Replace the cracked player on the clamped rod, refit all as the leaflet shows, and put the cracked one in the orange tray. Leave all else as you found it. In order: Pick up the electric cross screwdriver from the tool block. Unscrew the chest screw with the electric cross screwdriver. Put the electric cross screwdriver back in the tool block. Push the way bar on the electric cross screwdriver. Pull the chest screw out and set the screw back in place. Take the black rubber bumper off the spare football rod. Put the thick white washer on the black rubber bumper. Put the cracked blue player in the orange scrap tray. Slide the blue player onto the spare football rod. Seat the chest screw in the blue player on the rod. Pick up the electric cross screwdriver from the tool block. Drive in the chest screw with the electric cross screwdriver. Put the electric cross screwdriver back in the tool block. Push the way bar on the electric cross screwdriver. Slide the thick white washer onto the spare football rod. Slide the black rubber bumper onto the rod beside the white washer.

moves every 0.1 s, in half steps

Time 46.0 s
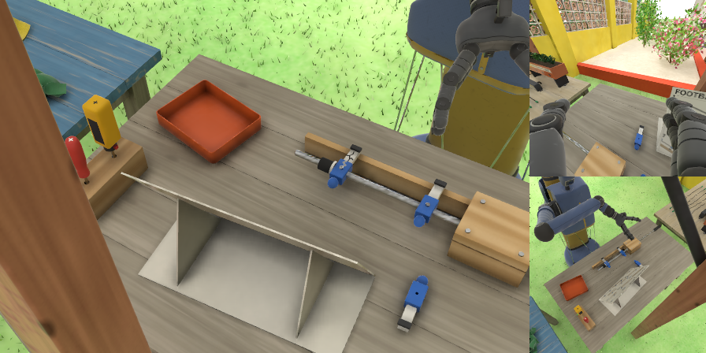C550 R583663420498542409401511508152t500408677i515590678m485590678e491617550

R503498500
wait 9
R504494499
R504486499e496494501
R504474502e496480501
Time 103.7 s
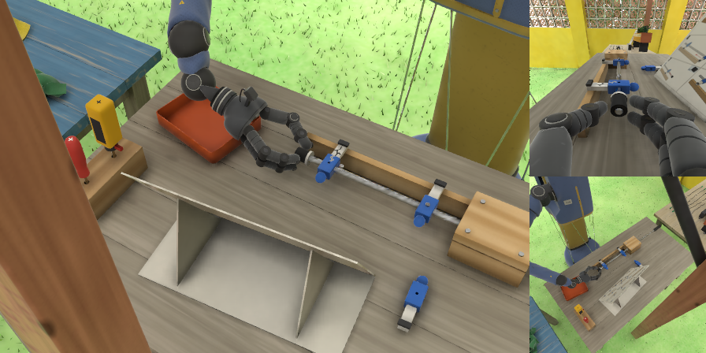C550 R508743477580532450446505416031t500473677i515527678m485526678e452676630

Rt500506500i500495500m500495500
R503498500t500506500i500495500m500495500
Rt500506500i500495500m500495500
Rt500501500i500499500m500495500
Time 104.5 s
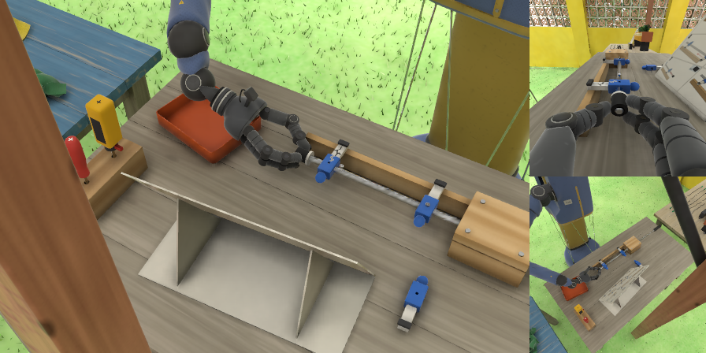C550 R508743478581533451447505416019t500479677i515522678m485519679e452675629

R500498503m500496498
R489498508
R477498515m500495498
R470498520i500494498
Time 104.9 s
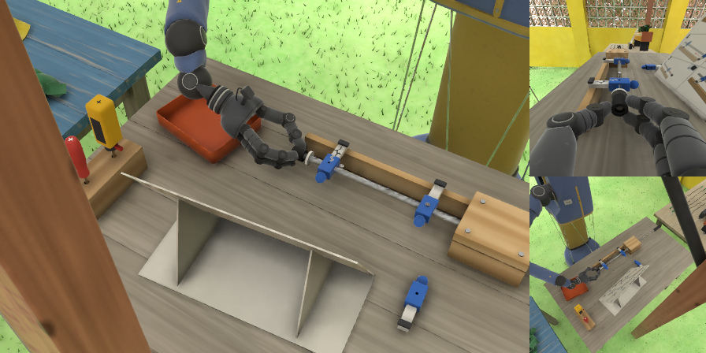C550 R505743479581533451446505416018t500480677i515522678m485519678e452675631

R469494521
R475472517498500504500
R483452508496498508500
R491454494485494524500
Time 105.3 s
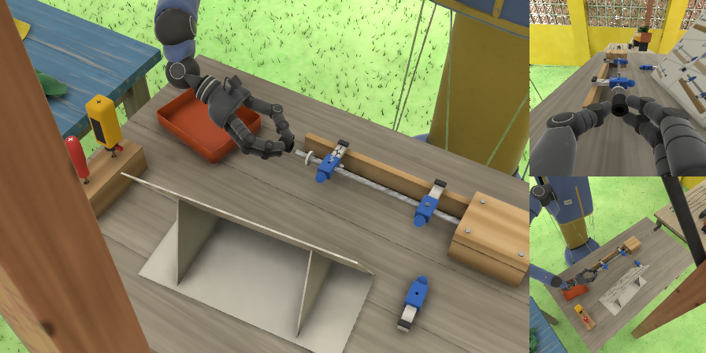C550 R498738483580534450447502416018t500480677i515522678m485519678e451671635

R497466482475488539500e492448489
R497474480472484546500
R497476477472484546500
R496478478475482547500
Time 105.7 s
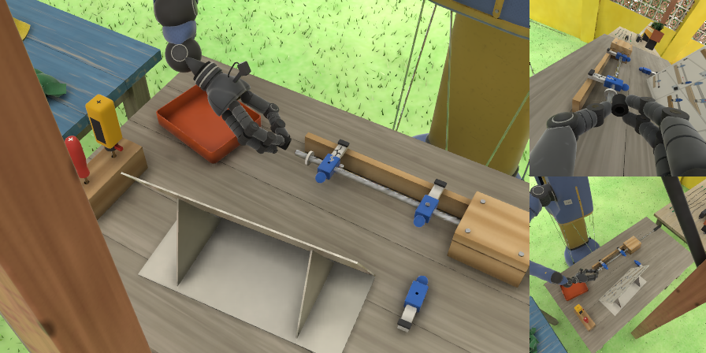C550 R497733478572548449460468414018t500480677i515522678m485519678e450660632

R496480478476478548500
R495482476476476548500e493450465
R495484474478476547500e495452464
R496486475481476547500e498452464
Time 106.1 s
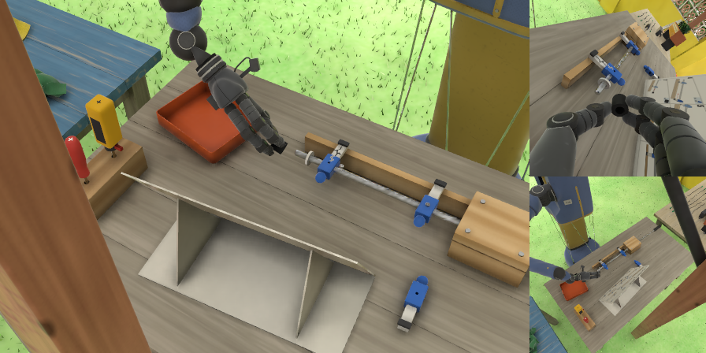C550 R495730473561562451492443418018t500480677i515522678m485519678e449650625

R496490475481474547500e498458464
R497492472482472546500e500456457
R495496474485470547500
R495496474488468547500
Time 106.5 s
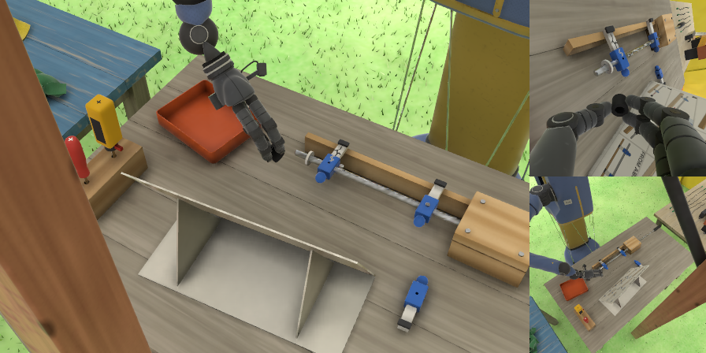C550 R493729467548574453531436430018t500480677i515522678m485519678e449640616

R495500474490468546500
R498502474491466544500
R496506475492466546500
R497508477494464545500
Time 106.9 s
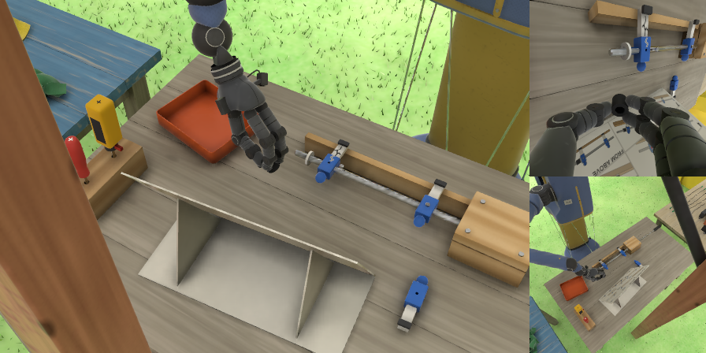C550 R491731461532584457568448448018t500480677i515522678m485519678e450631604

R499512478496464544500e514458442
R499514478497462542500
R498516481500462543500
R498516481503462540500
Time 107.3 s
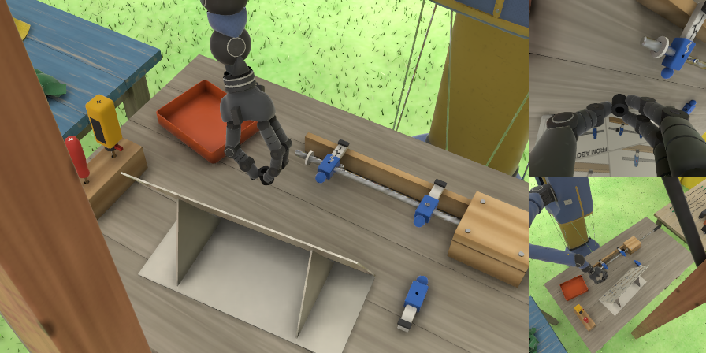C550 R489735457516591462593473474018t500480677i515522678m485519678e454622591

R498518481505462539500
R499522483505466534500e523474435
R502528489505476526500
R501526494504488515500
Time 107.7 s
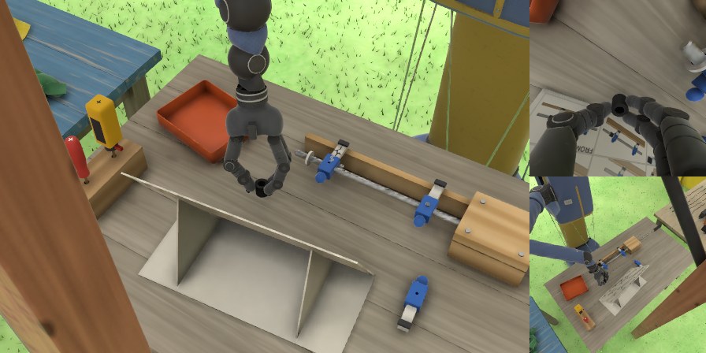C550 R488740453502594467600497498018t500480677i515522678m485519678e459616578

R503524500
R501514502
R503508500
hold
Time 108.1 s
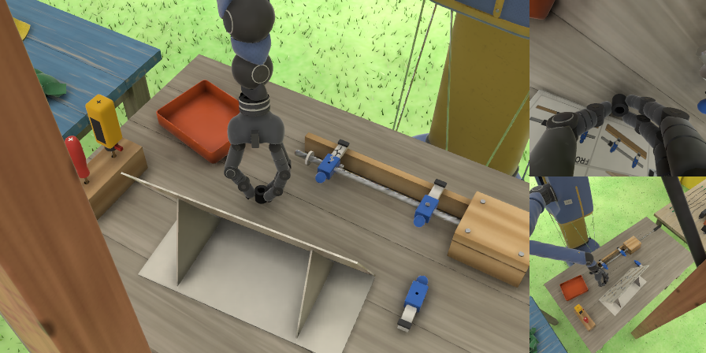C550 R488745453501595468600499500018t500480677i515522678m485519678e459618576

hold
hold
hold
R503508500502500499500
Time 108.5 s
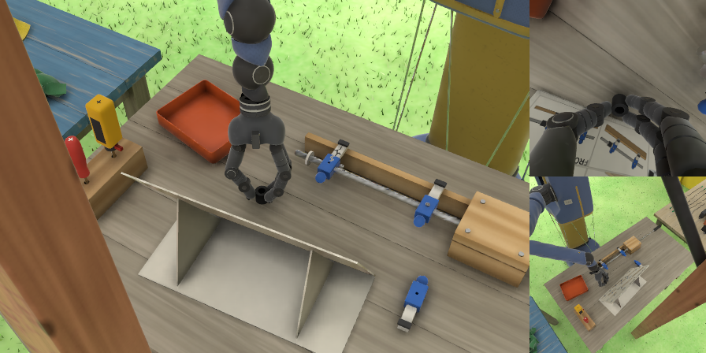C550 R488745453501595468600499500018t500480677i515522678m485519678e459618576

R502516499504500499500
R502518499504500499500
R502514499
R501508502
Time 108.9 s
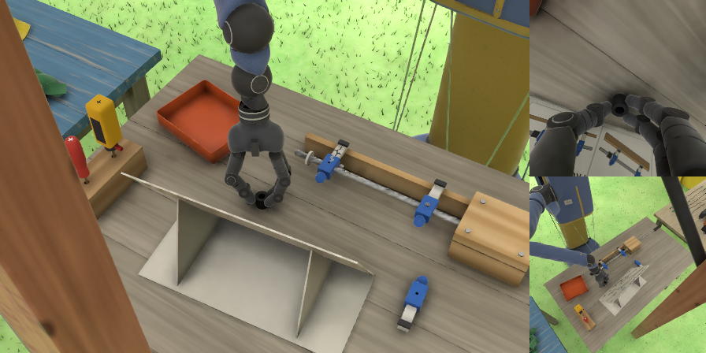C550 R488749453502595470600498500018t500480677i515522678m485519678e459621574

R501502502
R503502500
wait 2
Rt500506498i500495498m500497499
Rt500502500i500498500m500499500
Rt500499500i500501500m500501500
Rt500498500i500502500m500502500
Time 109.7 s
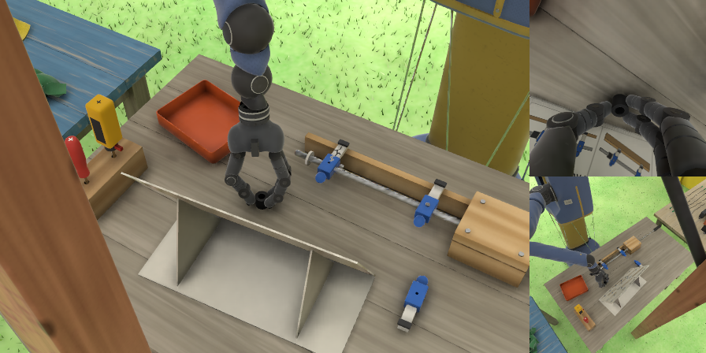C550 R488749453502595470600498500019t500479677i515523678m485520678e459621574

Rt500497500i500503500m500503500
Rt500496500i500504500m500504500
Rt500488500i500511500m500511500
Ri500508500
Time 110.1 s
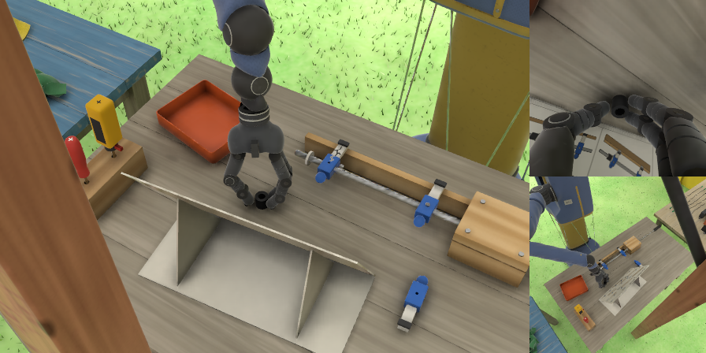C550 R488750453502595470600498500031t500473677i515528678m485525678e459621574

Ri500504500
hold
hold
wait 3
R503494500
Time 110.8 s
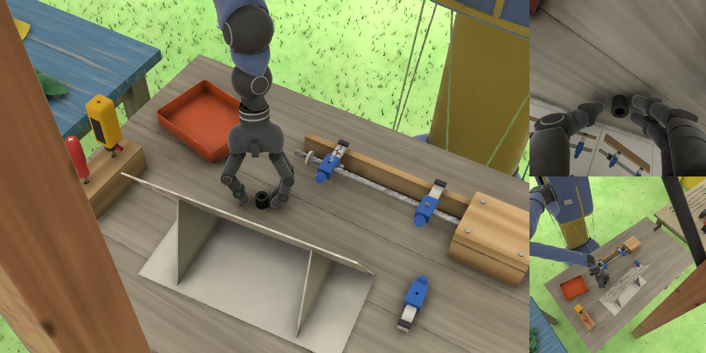C550 R488750453502595470600498500044t500466677i515532678m485532678e459621574

R503478500e503486500
R503462500500502497500
R506454505500516490500
R508456511500532480500
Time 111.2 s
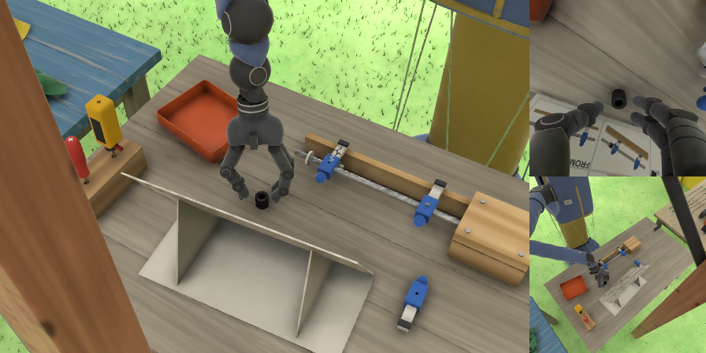C550 R488743453503595470600495494044t500466677i515532678m485532678e459618576

R510462513498542471500
R511470514500546467500
R511474514503548465500e485524539
R513474513505548466500
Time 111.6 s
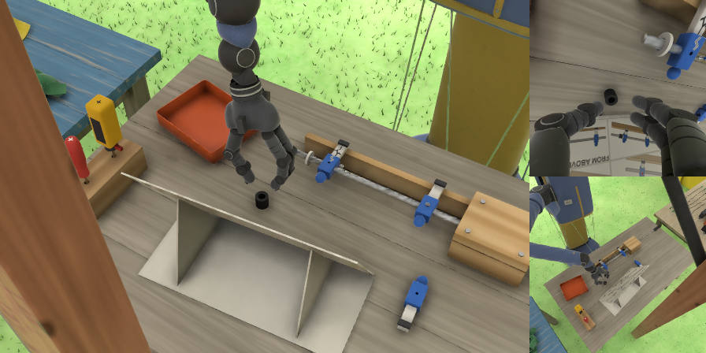C550 R490736456515593467588472461044t500466677i515532678m485532678e455622586

R514476515506546465500
R515480516508546464500
R512482516509546466500
R513484517511544464500e489532536
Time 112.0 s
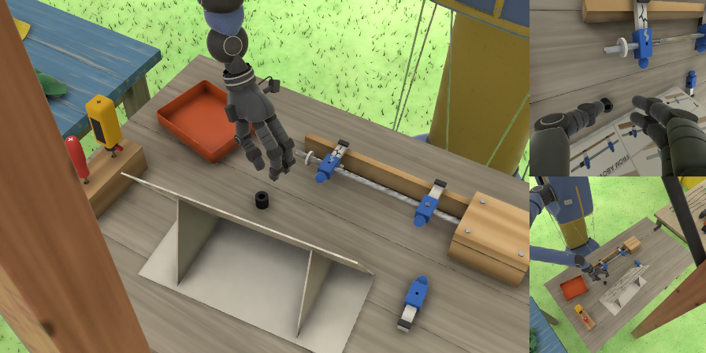C550 R493732460526590465558456431044t500466677i515532678m485532678e452629595

R515486519511544464500e490530540
R516488521513544465500
R519494521515542463500
R519494521515542463500
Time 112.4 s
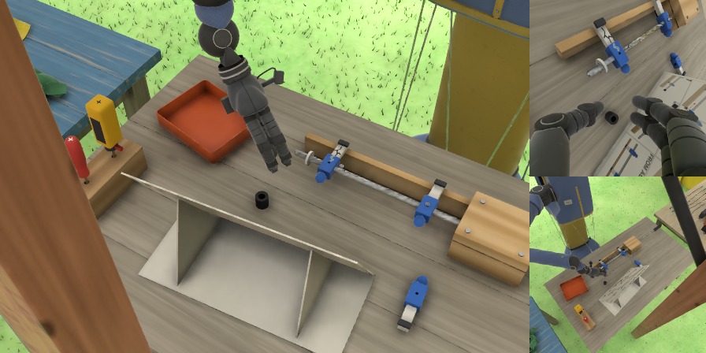C550 R496730464538585463518454413044t500466677i515532678m485532678e450635603

R520496523516542462500
R520496523519540463500
R520500523519540463500e495534536
R520500523522538463500
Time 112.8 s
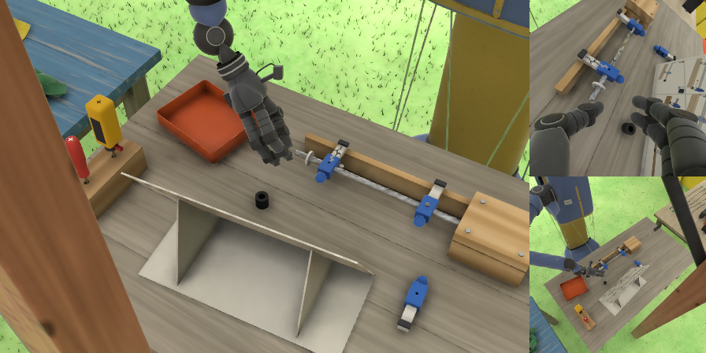C550 R500730469549578461477468408044t500466677i515532678m485532678e449643611

R520498523524538462500
R518500524525536461500
R520500523525534461500
R520502523526534462500
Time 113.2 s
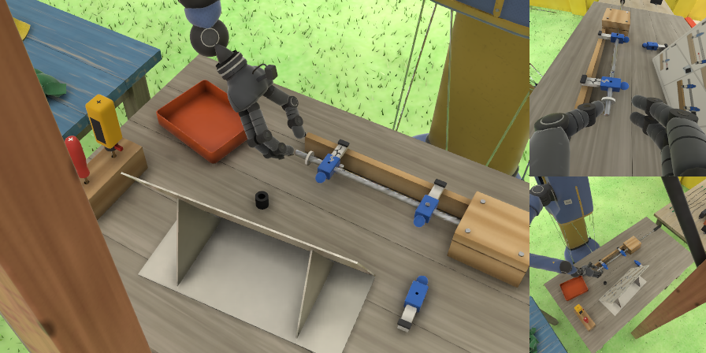C550 R504730474559570460446497416044t500466677i515532678m485532678e449651618

R522506519526530468500e501532522
R521512511521522474500e501524512
R517518502511512484500
R513522497
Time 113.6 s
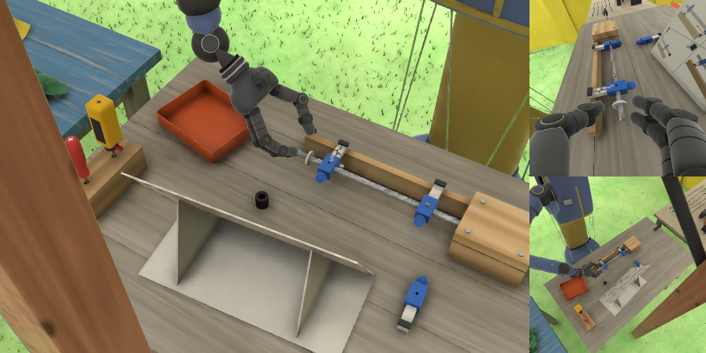C550 R508733477565565460434521428044t500466677i515532678m485532678e449657621

R510514497
R507508500500500500500
R504502499
hold
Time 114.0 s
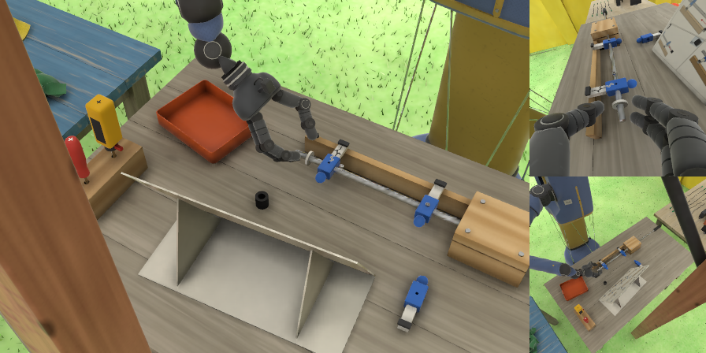C550 R509736477565564460434522428044t500466677i515532678m485532678e449659621

hold
R506508498
R512520496
R514524495
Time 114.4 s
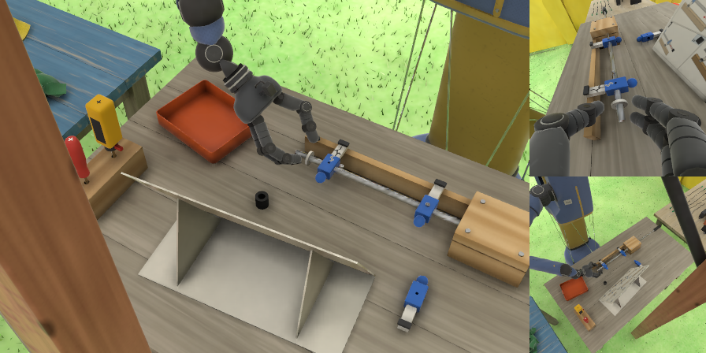C550 R510738476565564460434522428044t500466677i515532678m485532678e449660620

R514522495500502500500
R509518496
R508512497
R506506498
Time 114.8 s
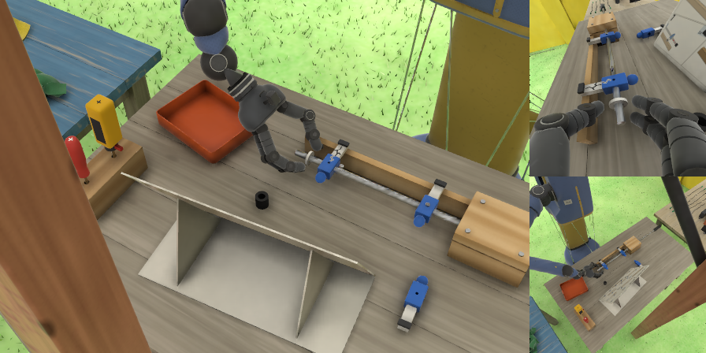C550 R512743475565564460434522428044t500466677i515532678m485532678e450663618

R504504499
hold
R503498500
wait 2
Rt500509500i500491500m500492500
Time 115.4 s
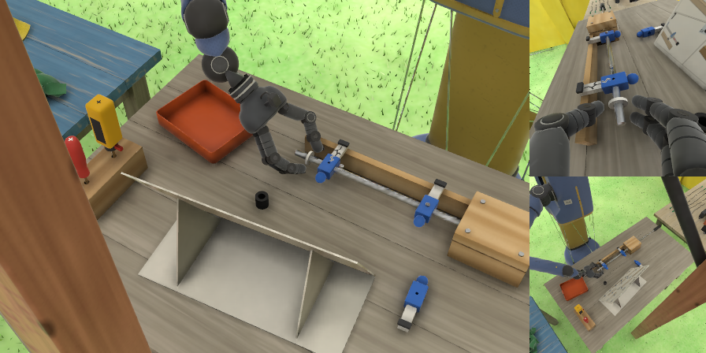C550 R512743475565564459434522428043t500466677i515532678m485532678e450664618

Rt500513500i500488500m500488500
Rt500513500i500488500m500488500
Rt500503499i500498500m500498500
Rt500505497i500496498m500499499
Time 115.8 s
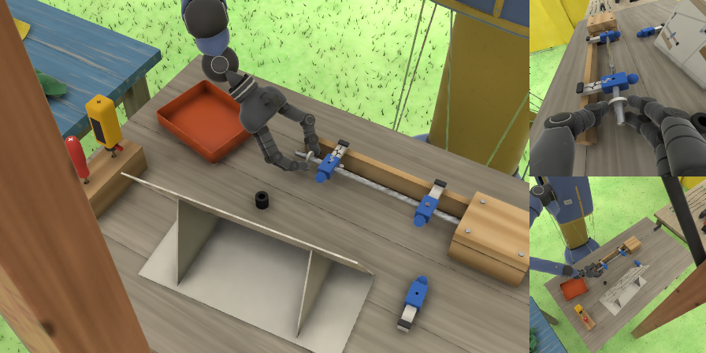C550 R512743475565564459434522428025t500475677i515525679m485522678e450664618

Rt500508496i500493497m500497498
Rt500509497i500492497
Rt500509497i500491497m500496499
hold
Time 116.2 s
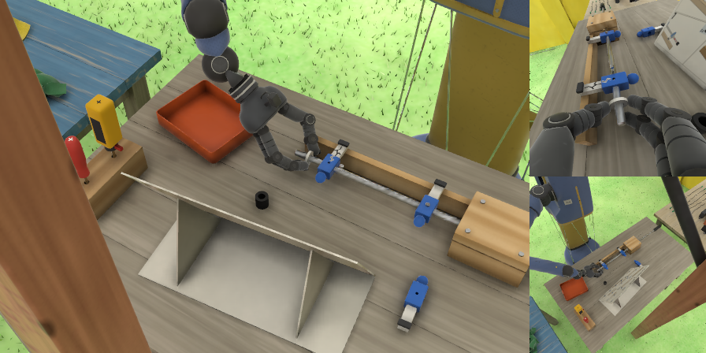C550 R512743475565564460434522428021t500477676i515524678m485518676e450664618

hold
hold
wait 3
R500496503
R490496507
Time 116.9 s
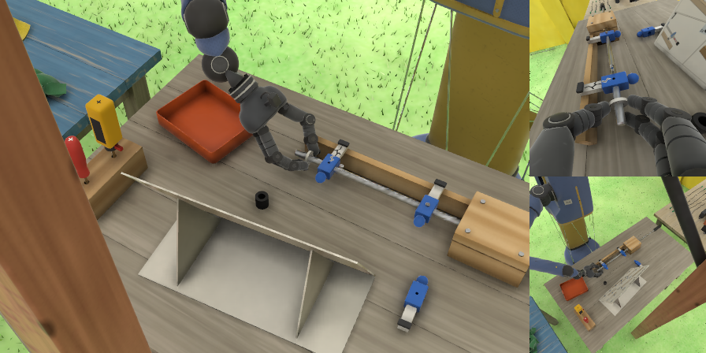C550 R512743475565564459434522428021t500477676i515524678m485517676e450663619

R484498512
R481498515e497488510
R478496514e498490511
R478496514e498494511
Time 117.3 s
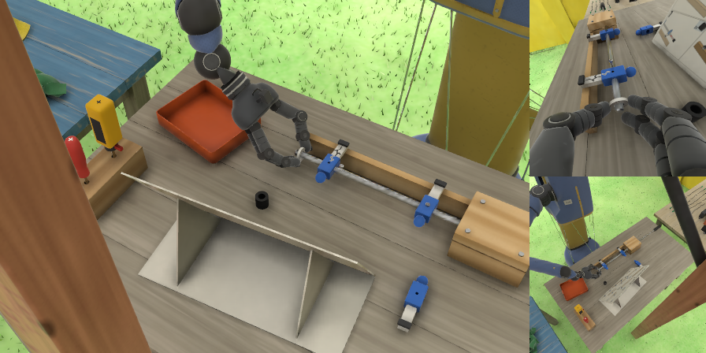C550 R507743478565564460434522428021t500477676i515525678m485517676e449662622

R478498514e500498513
R480496513
R487496510t500508498i500489497m500499500
R496498505
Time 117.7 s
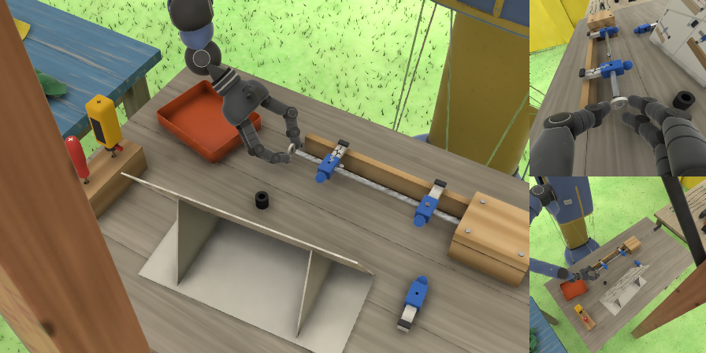C550 R503743481565564459434522428020t500478676i515525678m485517676e449661624

hold
hold
hold
R503478500
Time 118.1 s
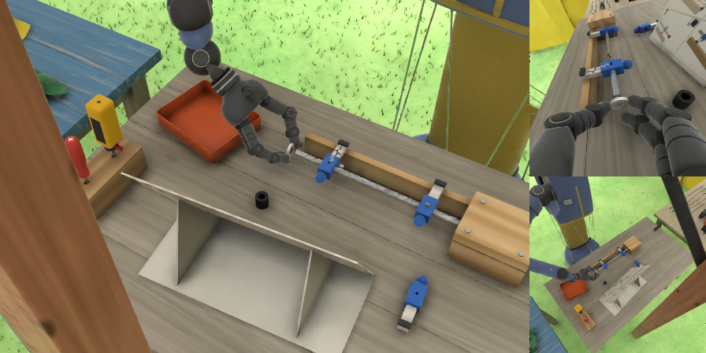C550 R503743481565564460434522428020t500478676i515525678m485516676e449661625

R502460499498498504500
R498460491487490515500
R495472484474480525500
R493486480469476531500e497480492
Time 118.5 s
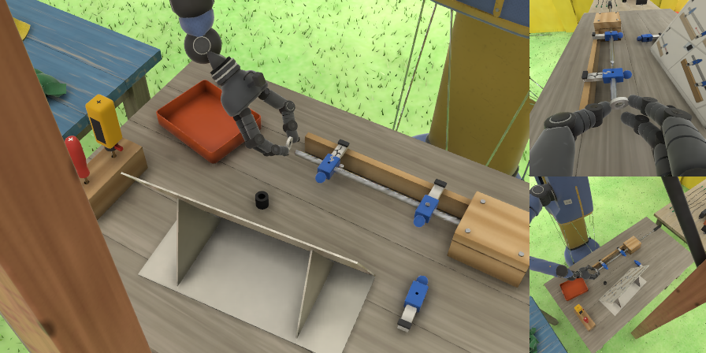C550 R501736478561567457440503420020t500478676i515525678m485516676e449657625

R490494477466474538500e498476494
R493498478468472540500
R493496478468470540500
R490498477469470541500
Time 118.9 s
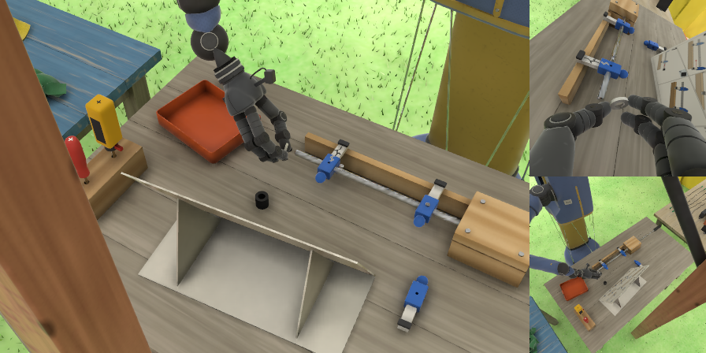C550 R498736473550572452464466413020t500478676i515525678m485516676e449653623

R490498477470470543500
R491498479472470542500e496482488
R491498479474470542500e497482487
R490496477476470544500
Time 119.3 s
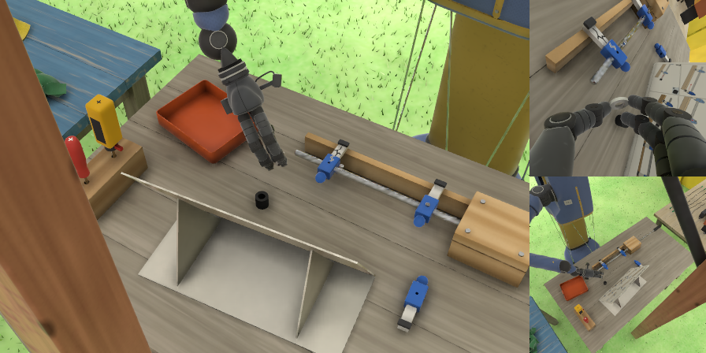C550 R495737468539575447500442419020t500478676i515525678m485516676e449649620

R492498476477468545500
R493500478480468546500e498484481
R493500478481468545500e500480480
R491498479482468546500e499482483
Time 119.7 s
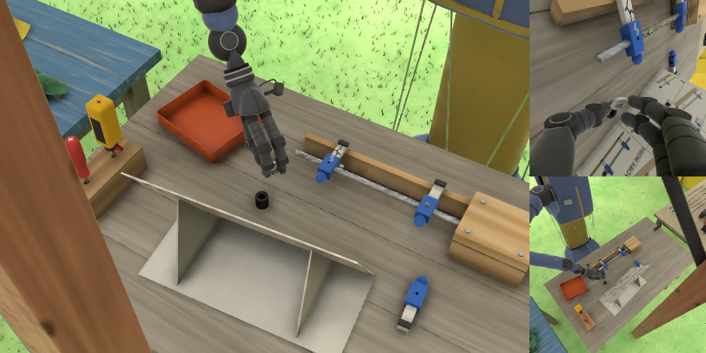C550 R493737462527577442541437434020t500478676i515525678m485516676e449645616

R491498479484468548500e499484483
R491498479485468547500e501484479
R490498477487468545500
R492498476488466547500
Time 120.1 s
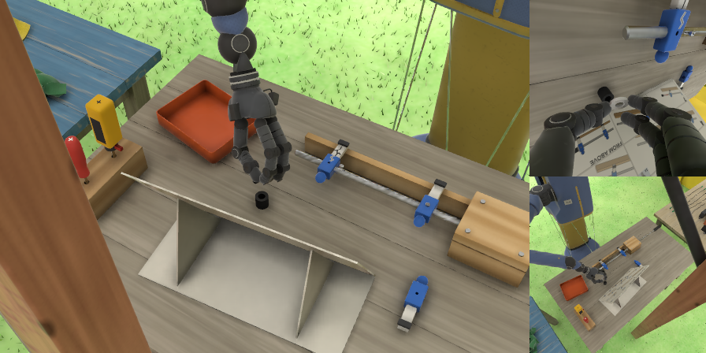C550 R490738457515578439575451456020t500478676i515525678m485516676e449641611

R493500478491468547500
R494502482493472543500
R495506486497478535500t500507498i500488496
R498512491497486522500
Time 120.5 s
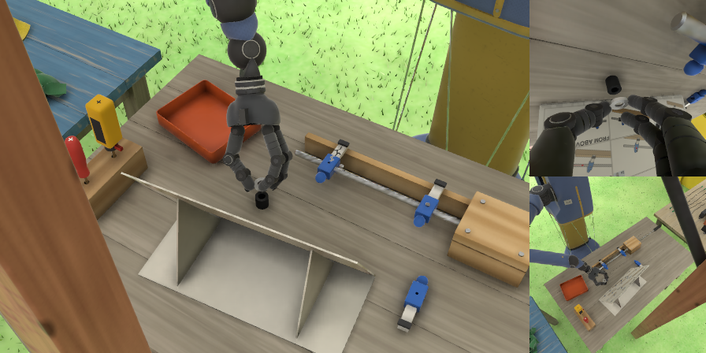C550 R488739453505578437594474476020t500478676i515525678m485516676e450638606

R501518494498494511500e501504492
R502518499
R503508500
R503500500
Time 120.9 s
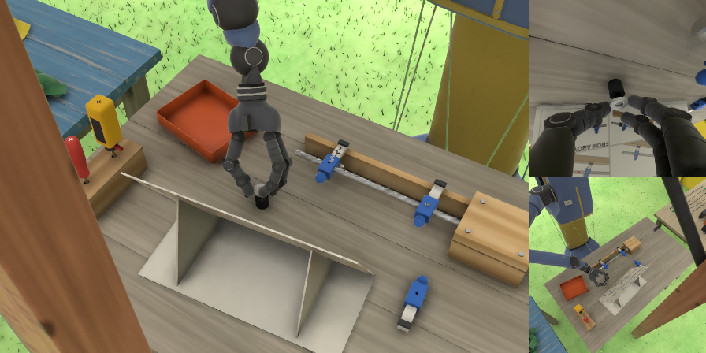C550 R487742453504578437595477477020t500478677i515524678m485516676e450639604

hold
hold
R503506500499500498500
R504514499
R504514499497500500500
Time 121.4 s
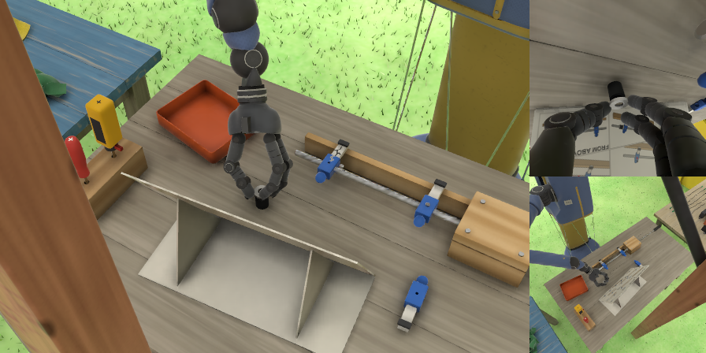C550 R488744453504577437594476477020t500478677i515524678m485516676e450641604

R503510500
R501508502
R503504500
hold
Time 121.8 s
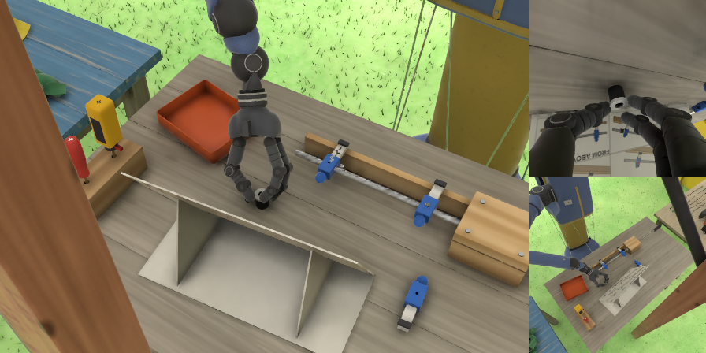C550 R488746453504577436594476477020t500478676i515525678m485516676e450642605

hold
Rt500504499i500494499
Rt500499500i500499500
R503498500t500498500i500501500m500502500
Rt500497500i500503500m500503500
Rt500497500i500504500m500505500
